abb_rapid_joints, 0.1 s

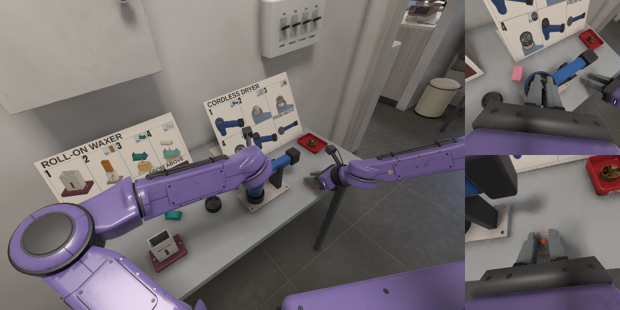R joints 114 45 49 122 30 43 67, 542 -103 27, 63 32 -70, 45 -89 0, 26. L joints 125 52 66 130 47 69 51, 515 114 167, 68 -20 -71, -28 -96 -1, 11. Torso joints 663. Base. Camera 58 213 640, 74 -5 -67, -15 -99 -8
T_ROB_R: MoveAbsJ [114.4,45.1,48.8,121.5,29.6,43.3,67.5], vmax, fine, tool0;
T_ROB_R: g_MoveTo 25.7;
T_ROB_L: MoveAbsJ [124.6,52.4,65.6,129.5,46.7,68.9,51.4], vmax, fine, tool0;
T_ROB_L: g_MoveTo 10.7;
Set_torso [663.2];
Set_base [0.0,0.0,0.0];

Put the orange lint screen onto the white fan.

T_ROB_R: MoveAbsJ [114.1,45.0,48.8,121.3,29.2,43.2,67.7], vmax, fine, tool0;
T_ROB_L: MoveAbsJ [124.4,52.3,65.5,129.4,46.8,68.8,51.3], vmax, fine, tool0;
T_ROB_L: g_MoveTo 0.2;
